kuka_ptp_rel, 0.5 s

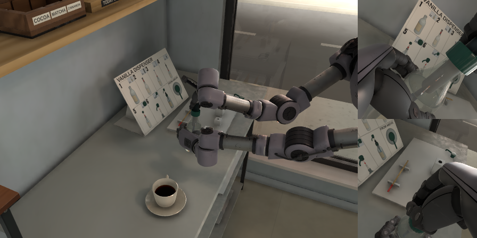R joints 53 -19 58 -50 -111 117, 646 -204 987, 36 -2 -93, -38 -92 -13, 0, tips 27 49 117, 21 55 123, 5 66 126, -12 43 55, -28 40 51. L joints 53 -21 29 67 -50 -8, 646 -200 894, -27 -93 -26, -96 28 -1, 57, tips 15 -6 124, 23 -76 125, 5 -79 125, -14 -82 122, -34 -78 109. Torso joints 400. Base. Camera 694 895 1694, 1 -82 -57, -100 -1 0

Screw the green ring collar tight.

R: PTP_REL {A1 -8.19, A2 1.39, A3 18.85, A4 7.49, A5 11.09, A6 -37.65}
R: GRIP(32.3)
R: SET_thumb({thumb_x -5.4, thumb_y -27.1, thumb_z 6.1})
R: SET_index({index_x 1.9, index_y 19.1, index_z 1.6})
R: SET_middle({middle_x 0.0, middle_y 12.3, middle_z -0.3})
R: SET_ring({ring_x -0.2, ring_y -1.6, ring_z 4.5})
R: SET_little({little_x -0.2, little_y -1.6, little_z 4.0})
L: PTP_REL {A1 -0.44, A2 -0.04, A3 0.78, A4 -0.46, A5 -0.18, A6 0.45}
L: GRIP(41.5)
